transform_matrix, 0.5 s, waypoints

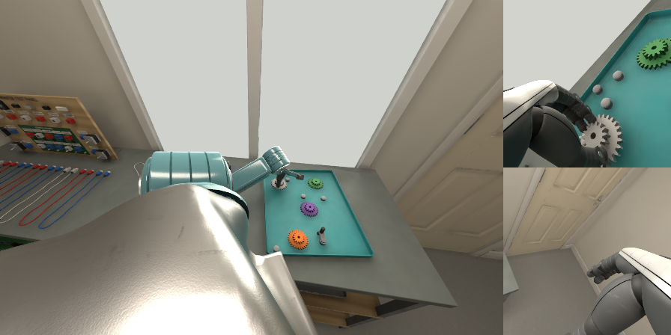R 460 -111 506, 0 0 -100, 100 0 0, 96, tips 15 -12 123, 21 106 124, 4 106 125. L 368 517 51, 1 0 -100, -57 -82 0, 31, tips 15 -24 124, 24 -71 125, 6 -69 124. Base. Head 71 42. Camera 93 79 577, 24 71 -66, 95 -32 0
right matrix: 0.000 1.000 -0.001 0.460 1.000 0.000 0.000 -0.111 0.000 -0.001 -1.000 0.506; gripper: 0.096; thumb: 0.015 -0.012 0.123; index: 0.021 0.106 0.124; middle: 0.004 0.106 0.125
left matrix: 0.825 -0.566 0.005 0.368 -0.566 -0.825 -0.002 0.517 0.005 -0.002 -1.000 0.051; gripper: 0.031; thumb: 0.015 -0.024 0.124; index: 0.024 -0.071 0.125; middle: 0.006 -0.069 0.124
base: 0.000 0.000 0.000
head: 1.243 0.727

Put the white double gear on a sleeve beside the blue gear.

right matrix: 0.000 1.000 -0.001 0.459 1.000 0.000 0.000 -0.111 0.000 -0.001 -1.000 0.506
left matrix: 0.912 -0.411 -0.001 0.279 -0.411 -0.912 -0.004 0.597 0.001 0.004 -1.000 0.112; gripper: 0.016; thumb: 0.017 -0.037 0.121; index: 0.023 -0.062 0.123; middle: 0.006 -0.064 0.123
